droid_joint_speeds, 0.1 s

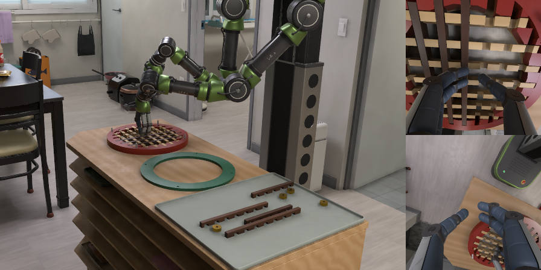R joints 25 -6 136 -22 -95 -153, 380 -402 973, 0 0 -100, -50 87 0, 17, tips 0 -17 145, 12 16 146, -12 16 146. L joints -35 34 64 34 -77 120, 558 -186 880, 0 0 -100, -5 -100 0, 16, tips 0 17 145, 12 -16 146, -12 -16 146. Torso joints 640. Base. Camera 1501 1530 1527, -56 -76 -32, -81 58 3

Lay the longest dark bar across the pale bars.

[0.00, 0.00, 0.00, 0.00, 0.00, 0.00, 0.86, 0.000, 0.000, 0.000, 0.000, 0.000, 0.000, 0.000, 0.000, 0.000, 0.00, 0.02, 0.30, -0.04, -0.26, 0.18, 0.87, 0.000, 0.000, 0.000, 0.000, 0.000, 0.000, 0.000, 0.000, 0.000, 0.000, 0.000, 0.000, 0.00]
